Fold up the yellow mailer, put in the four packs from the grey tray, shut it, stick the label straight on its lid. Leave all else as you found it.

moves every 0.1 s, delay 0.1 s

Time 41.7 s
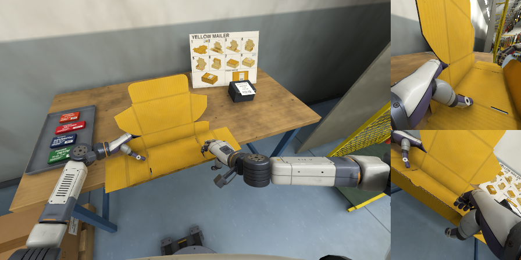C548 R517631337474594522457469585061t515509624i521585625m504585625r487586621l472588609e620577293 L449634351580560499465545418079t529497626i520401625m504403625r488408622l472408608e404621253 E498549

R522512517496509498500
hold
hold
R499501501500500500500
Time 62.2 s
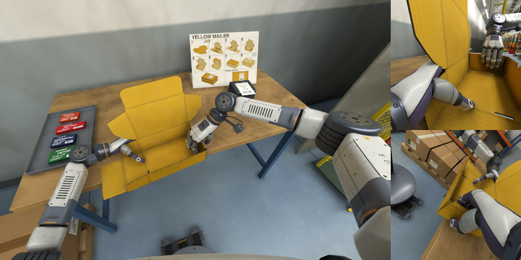C548 R507631349499600500410499457016t516536622i521567625m504568625r488569621l472566609e593570317 L450633351580561502465549420087t530504623i521402626m504402625r488402622l472403606e405622251 E498549

R502496503t501514495i500483495m500491497r500498500l500498500
R502496502t501515494i500484495r500498500
Rt501515494i499485495m500492498r500498500l500498500
Rt501516493i499487495m500496499r500498500l500498500
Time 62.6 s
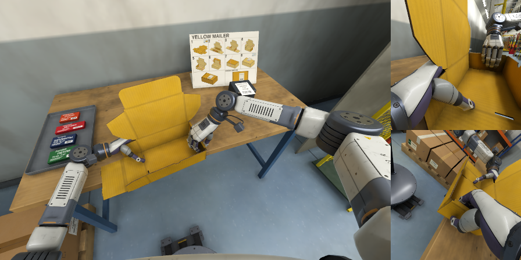C548 R508630349500600500410500457005t516541621i521560624m504561623r488567621l472563609e593570317 L449633351580561502465548420087t531504623i522402626m504402625r488402622l472403606e405622251 E498549

Ri499486495m500495499r500498500 Li500501500
Rt502518492i500485495m500494498r500497500l500498500
Rt502519492i499484495
R500497502t502520491i499483494m501492498r500497499l500498500
R500494502t502522490i499482493m501492497r500497499l501497499 Li500501500
R499493502t503524489i500480492m501490497
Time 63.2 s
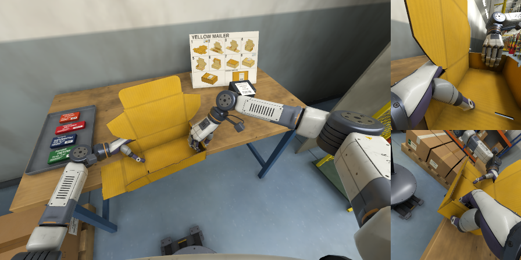C548 R508630349500600500410500457004t515541622i520560625m504561624r488563621l472561609e593570317 L449633351580561502465548420087t531504623i521402625m504402625r488402622l472403606e405622251 E498549

Rt503523489m500490496 Li499501500
Rt502521490i498482493m500491496r500499500
Rt501519491i497485494m500492496l500499500
Rt500516493i498486495m501493497
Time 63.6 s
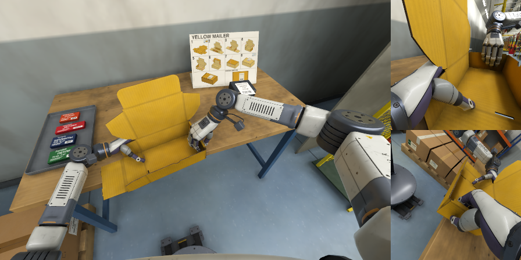C548 R508629349500600500410500457004t516541622i523559625m504560625r488561620l473560609e593569317 L449633351580561502465548420087t531504623i521402625m504402625r488402622l472403606e405622251 E498549

Rt501512496i500489496m501494498 Li501500500
R500499501t500505498i500495498m500498499l500499500
R499500501t500499500i499501500m499500500r500501500l500501500
R498501500t500498500i500502500m499502500r500503500l500503500
R497501500t500500499i499500500m500500499r500501500l500501500
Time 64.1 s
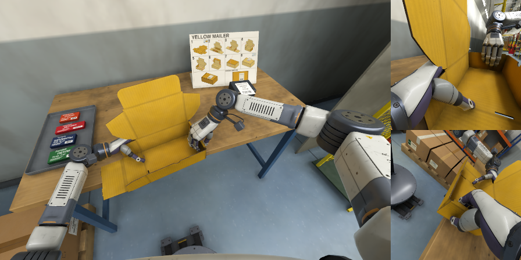C548 R508629349500600500410500457006t515539623i521560625m504561625r488561621l472561609e593569317 L449633351579561502465548420087t531504623i521402625m504402625r488402622l472403606e404622251 E498549

R496502499t500499500i500502500m500502500r500503500l500502500
R496503499t500496500i500504500m500505500r500504500l500505500
R496504499t500491500i500505500l500507500
R497502499t500490500i500504500m500504500r500502501
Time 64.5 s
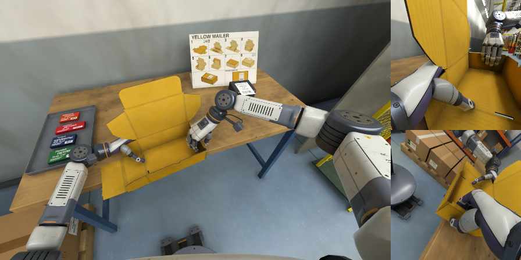C548 R507629349500600500410500457013t515535624i521563625m504563625r488565621l472564609e593570317 L449634351579561502465548420087t531504623i521402625m504402625r488401622l472403606e404622252 E498549

R498489500t500491500r500501501l500503500 Li500500501
R499472501t500496501
R499460501t500500501e504478504
R500461501500500499500
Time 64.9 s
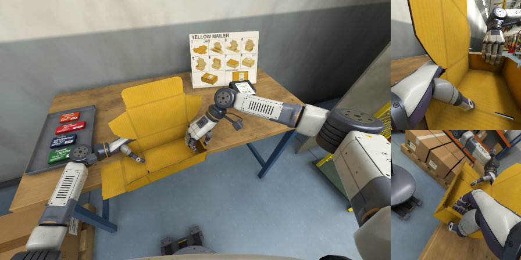C548 R506625349499600500410500457027t515525624i521567625m504567625r488567621l472569609e593568317 L449634351579561502465548420087t531504623i521401626m504402625r488401622l472403606e404622251 E498549

R501473508501501496500 Li501500500
R503487516502503493500
R503497521503504491500 Li501500499
R504498521504504491500
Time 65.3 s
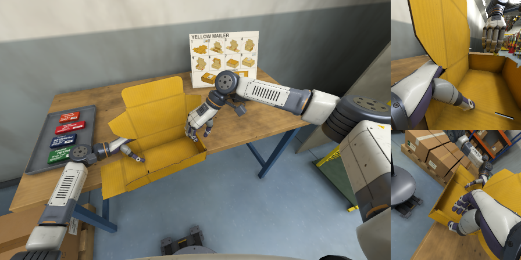C548 R507613351504600502409504459026t515526624i521567625m504567625r488567621l472570609e592560319 L449633351579561502465548420087t531504623i521401626m504402625r488401622l472403606e404622252 E498549

R502499514503502494500
R501499507501501497500
Li501501500
hold
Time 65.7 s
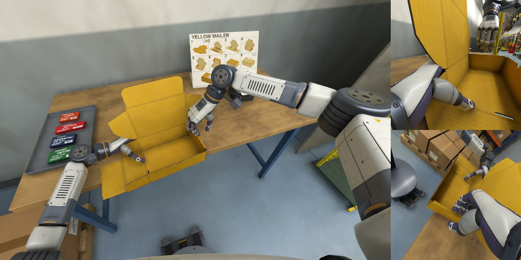C548 R508612357513599505408514462026t515526624i521567625m504567625r488567621l472570609e589557321 L450633351579561502465548420087t531504623i521401625m504402625r488401622l472403606e404622251 E498549

hold
hold
hold
R499501500
hold
Li500501501
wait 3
R499504500
R499507500
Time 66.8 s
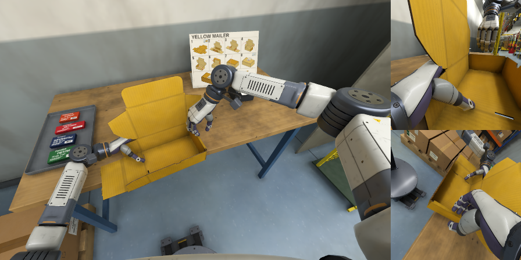C548 R508612357513599505408514462026t515526624i521567625m504567625r488567621l472570609e589557321 L449633351579561502465548420087t531504623i521401626m504402625r488401622l472403606e404622251 E498549

R498510500
R498510501 Li501502500
R498512501
R499514501e499502500
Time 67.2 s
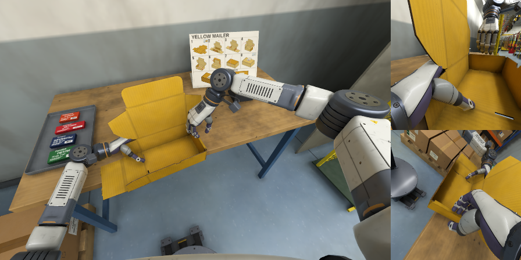C548 R508615356513599505408514462026t515526624i521567625m504567625r488567621l472570609e589559321 L449633351579561502465548420087t531504623i521402626m504402625r488401622l472403606e404622251 E498549

R500517501e500504499
R502520501i501503501m500503503
R503520502m500505504
Ri501506502m500507505
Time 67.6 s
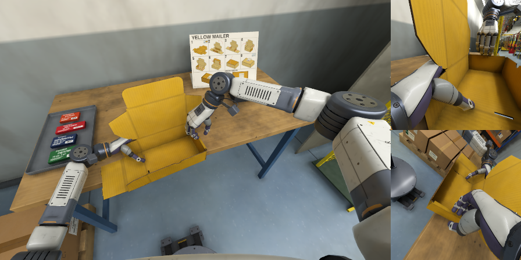C548 R507618357511599506408512462021t515526624i521563624m504562621r488567621l472570609e589560322 L450634351579561502465548420087t530504623i521402625m504402625r488401622l472403606e405622252 E498549

Ri500508503m500509506
Ri500509503m500510506
Ri500504501m500513508
Ri500498499m500515509
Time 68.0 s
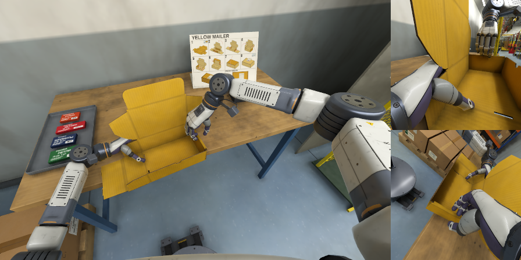C548 R506618357511599506408512462024t515526625i521570627m504560620r488567621l472570609e589560322 L450633351579561502465549420086t530503623i521402625m504402625r488401622l472403606e405622252 E498549

Rm500516510
R506507503t500489500i500509499m500525509r500512500l500511500
R506490503t500477500i500522500m500544506r500520501l499520500
R498484500m499548503l500519499
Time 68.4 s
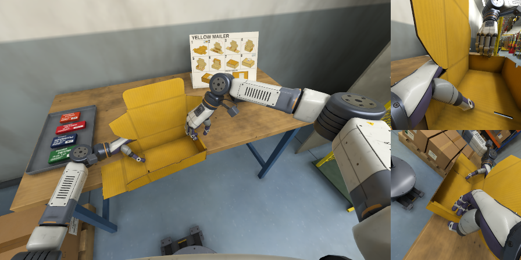C548 R507618357511599506408513462026t515525625i521570626m505562622r488569622l472572610e589560322 L450633351579561502465549420086t530503623i521402625m504402625r488401622l472403606e405622252 E498549

R481487495498499501500m499538499r500514500l501510499
R469493493499499502500m500499498l501504499
R466499492498499503500m500485500e480500507 Li500500501
R468502493498499503500m500484500
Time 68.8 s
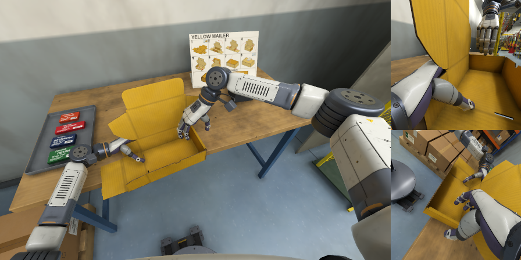C548 R501613355510599505408511461080t515504625i521590626m504607625r488590622l473589609e586558322 L450633351579561502465548420087t530504623i522403625m504402625r488401622l472403606e404622252 E498549

R470507493498499503500m500492500
R476515495499499503500m500497500
R485525497499499503500 Li500500499
R494532500499499504500m500499500
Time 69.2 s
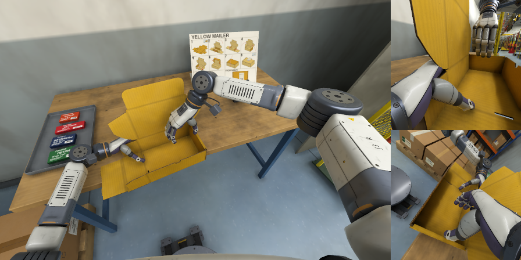C548 R490615351507600503409507460073t515503624i521590626m504591625r488591622l473590609e578560324 L450633351579561502465548420087t530504623i521402626m504402625r488401622l472403606e404622251 E498549

R498535501498499504500
R500534501498499503500e498519496
R500535501499499503500e497518496
R500530501499499503500
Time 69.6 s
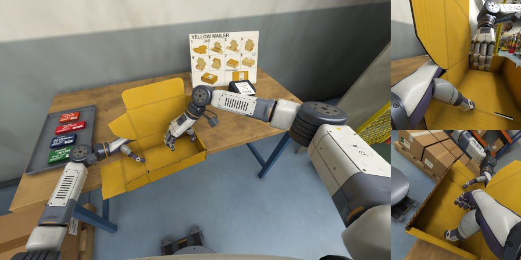C548 R488628351502600500409502458072t515503624i521590626m504591625r488591622l473591609e576569323 L449633351579561502465548420087t530504623i521402625m504402625r488401622l472403606e404622251 E498549

R500522501
R499514502
R499512501500500501500
R500511501 L498504499
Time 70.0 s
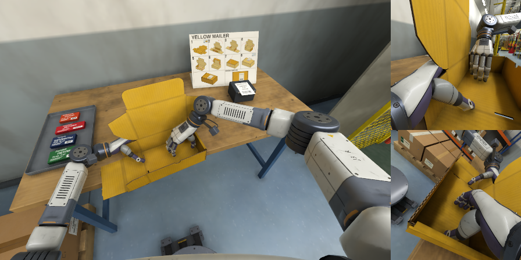C548 R488637351499600499409499458073t515503624i521590626m504590625r488591622l473591609e576574322 L449633351579561502465548420087t530504623i521402625m504402625r488401622l472403606e404622251 E498549

Rt499502500 L496495499
Rt499503500 L486490497t484512496e489495495
L472492493t487510496
Rt498504500 L466497490501499501500t495486502i500501500m500512500r500511500l500509503
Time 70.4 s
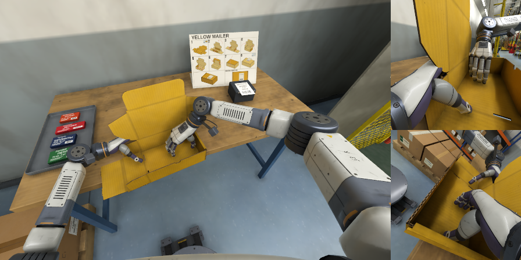C548 R488637351499600500409499458074t516501624i521590626m504590625r488591622l473591609e575575322 L448631350579561503465549420094t519511622i521402625m504402625r488401622l472403606e403621251 E498549

Ri500500499 L469501490498496502500t500481504
Rt498505501 L477502492495492503500t502482504m500511500r500511500l500505502
Rt497505501m499501501 L484503494492488505500t501492501i500501500m500500499r500503500l499500500
Rt497506501 L489504496491486507500t501489501i500511501m500503499r500502500
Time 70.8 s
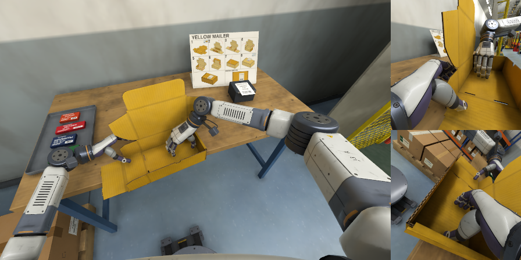C548 R488637351498600500409499458074t516501624i521590625m504590625r488591622l473591609e576575322 L436630346577563505468546417073t515497624i521403625m504413625r488412622l473414610e397618245 E498549

L491504496490484507500t500499500i500505500m500501500
Ri500500501 L491504496490484507500t500497500i500502500l500499499
Rt497506501 L491504497490484507500t501483498i500507500m500505500
Rt497507500 L491504497490484507500t500501500i500504500m500500501
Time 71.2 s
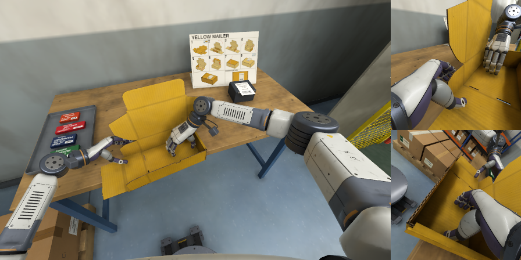C548 R488637351499600500409499458074t516502624i521590625m504590625r488591622l473591609e576575322 L432631344569571512482532407064t515491625i521409626m504415625r488414622l473414610e392614236 E498549

L492504497490484507500t500504500i500504500m500499500
Rt498505500i500499500m500499500 L495503497490484507500i500501500l500500499
Rt499509501i500496500m500497500 L499503498490484506500
Rt500512501i500495500 L503503499490484506500l499496499
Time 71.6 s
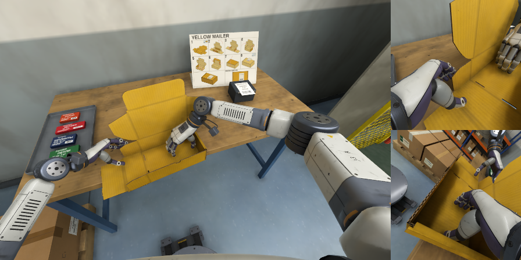C548 R488637351499600500409499458074t516502624i521590626m504591625r488591622l473591609e576575322 L428632342558580516501519402061t515490625i521414626m504415625r488414622l474416611e387610231 E498549

Rt499510501i500496500 L505502500490484507500
Rt499509500i500498500m500498500 L506501501490484507500
Rt499508500 L506501501490484507500l500499499
Rt499507500i500499500m500499500 L507502501490484507500l500499499
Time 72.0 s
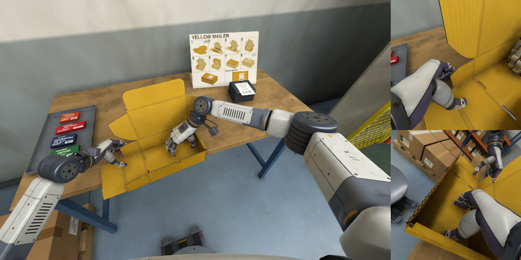C548 R488637351499600500409499458072t516502624i521588626m504590625r488591622l473591609e576575322 L430633341548586516521507403062t515492625i521415626m504415625r488414622l473414610e392614232 E498549

Rt499506500 L507502500490484508500l500500499
Rt499505500i499500500 L505501500492487506500l499496499
L502501501495493503500
Rt499504501i500501500m500500501
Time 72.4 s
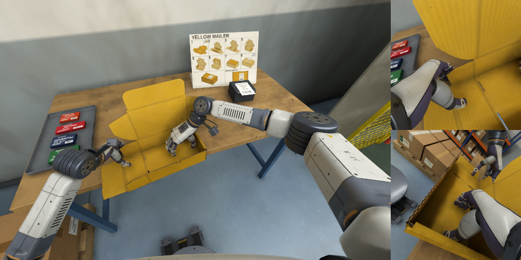C548 R488637351499600500409499458072t516502624i521588625m504590625r488591622l473591609e576575322 L432633341536592514541498409062t515492625i521415626m504415625r488414622l474417611e398619238 E498549

Ll500500499
Rt499503501 Ll500499499
L500501502l500500499
Ll499495498
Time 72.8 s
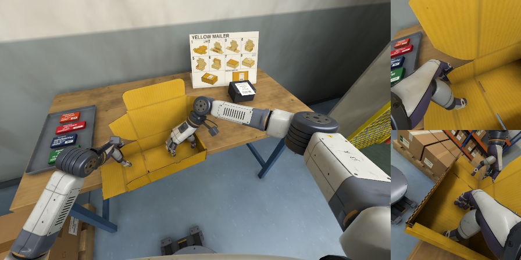C548 R488637351499600500409499458073t517501624i521589625m504589625r488591622l473591609e576575322 L432634341535593513543497410062t515492625i521415626m504415625r488414622l474417611e399620239 E498549

R502511502 L501501503 B500500501
R504511504 L502501506500501500500l498494498 B498499503
R506511506499501501500m499501500 L504501510500502500500 B496499506
R509511509499502501500 L506501514500502500500 B493498510
R512511511499503501500 L508501517500503500500l500500499 B491497514
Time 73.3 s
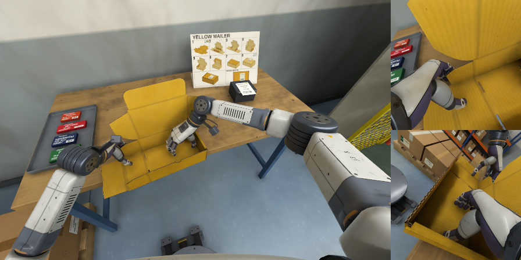C548 R488637352499600500409499458073t517501624i521589625m505589625r488591622l473591609e576575322 L433634342536593513542497409062t515492625i521415626m504415625r488414622l473416611e399620241 E498549

R514511514499503501500t498505500 L510501521500503500500 B489497516
R516511515499503501500 L513501523500504500500l499496499 B487497518
R517510516499504501500 L514502525500504500500 B486496520
R518510517499505501500 L516502527500504500500 B485496522
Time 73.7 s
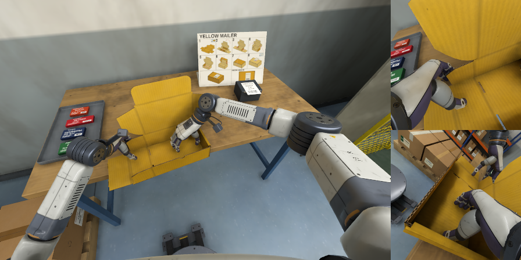C548 R493637357499600500408499462073t518501624i521589625m504589625r488591622l473591609e577575321 L437634349536593512538497408062t515492625i521415626m504415625r488414622l474418611e401620249 E498549

R520510518499505501500t498504500e506502498 L517501528500504500500l500499499 B484496523
R520510518499504501500e506501498 L517500528500505500500l500499499 B484496523
R520510517499504501500 L518501527500505500500l500499499 B484497523
R520510515499504501500 L518501526500504500500l499496499 B485498522
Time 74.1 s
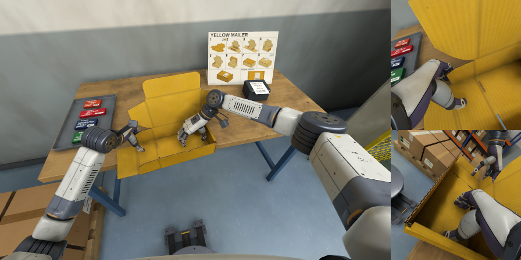C548 R500637364499600500405499468074t518501624i521589625m504589625r488591622l473591609e580574321 L443634360537593509532497405062t515492625i521415626m504415625r488414622l474417611e405620260 E498549

R518510514499504501500 L517502525500504500500 B486497520
R516510513499503501500i500501500 L515501522500504500500 B488498518
R515510511499503501500 L515501518l500499499 B489499516
R512510509 L511501515500502500500 B491499513
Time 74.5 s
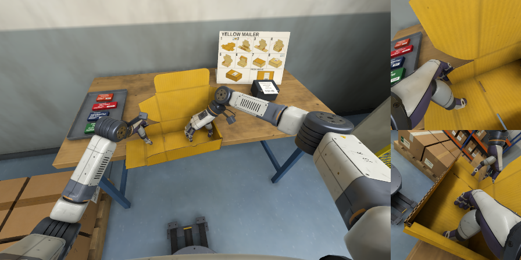C548 R507637370499600500404499473074t518500624i521589625m504589625r488591622l473591609e582573320 L450633369537593507526497404062t515492625i521415626m504415625r488414622l473415610e410619270 E498549

R509510506500502501500 L508502512l499497499 B493499510
R506510504 L505502509500501500500 B496499506
L502502505
Ll500500499
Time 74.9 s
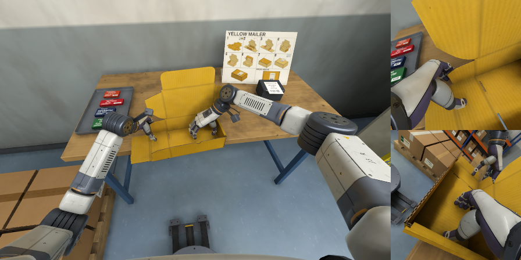C548 R511637373499600501403499476074t518500624i521589625m504589625r488591622l473591609e584573320 L454633373537593506524497403062t515492625i521415626m504415625r488414622l473416611e413619274 E498549

Rt497504501
R500510500499500501500
Ll499494498
hold
